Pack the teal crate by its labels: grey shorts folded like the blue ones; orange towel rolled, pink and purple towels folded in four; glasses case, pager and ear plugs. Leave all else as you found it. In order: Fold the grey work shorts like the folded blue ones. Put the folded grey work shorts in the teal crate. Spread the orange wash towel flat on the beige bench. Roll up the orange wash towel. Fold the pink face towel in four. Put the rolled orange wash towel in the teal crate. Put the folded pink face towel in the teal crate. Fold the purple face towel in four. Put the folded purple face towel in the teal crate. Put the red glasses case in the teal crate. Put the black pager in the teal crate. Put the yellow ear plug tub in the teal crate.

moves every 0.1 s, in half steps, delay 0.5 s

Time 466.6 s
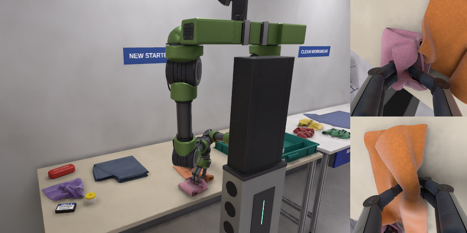C516 R527693632475596485582529549014t500485644i512516645m488515645e591613576 L529690581470591472567541562003t500509642i512488646m488489646e507615506

L498496498525500473500t500503500i500496500m500496500
L502494500527500473500t500504500i500496500m500496500
L506492504527500473500t500503500i500496500m500496500
L508492506527500473500i500497500m500497500
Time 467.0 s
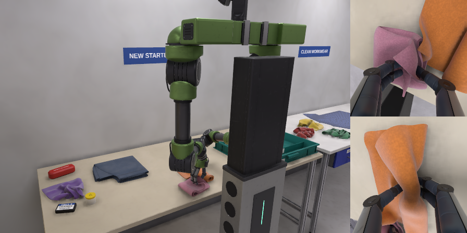C516 R527693632475596485582529549014t500485644i512516645m488515645e591613576 L530690582483597484572524566026t500522646i512480647m488480646e505616498

L510490508527500473500i500499500m500499500
L512492508523500475500
L512492510521500477500t500499500i500501500
L514494510519500481500
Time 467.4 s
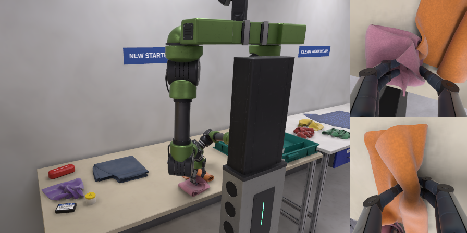C516 R527693632475596485582529549014t500485644i512516645m488515645e591613576 L530689582498600498574503567036t500527646i512474647m488474647e503615489

L514494510519498481500
L518492515521498479500t500495499i500504499m500504499
L521492519523500475500t500490497i500508498m500508498
L525492521527500471500t500487496i500510497m500510497
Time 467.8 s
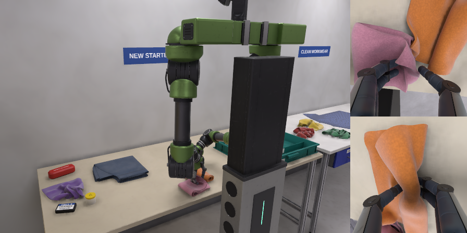C516 R527693632475596485582529549014t500485644i512516645m488515645e590613576 L532688584513599511573483566039t500529646i512472647m488472647e503614483

L525490523527500471500t500501501i500499501m500499501
L521486519t500507503
L516482515506498494500i500495502m500496502
L512478508498500504500
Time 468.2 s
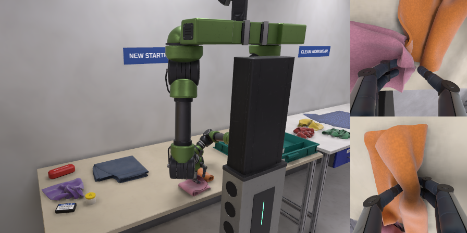C516 R527693632475596485582529549014t500485644i512516645m488515645e590613576 L535686587526594523569465563031t500524645i512476646m488476646e504613481

L510476506494500508500t500501500
L506476502490500512500
L504474500485500518500
L502474500481500521500
